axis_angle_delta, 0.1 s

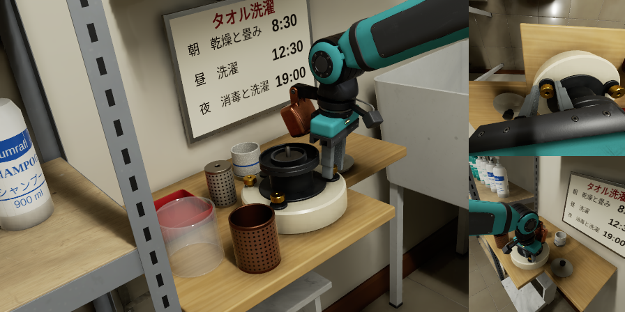R 654 -1 75, 14 3 -99, -19 98 0, 31. Camera 59 667 518, 74 -54 -40, -64 -75 -16

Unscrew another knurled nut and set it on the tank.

position: 0.1 -0.1 0.0; rotation: -0.02 0.00 1.00 13.3; gripper: 1.6
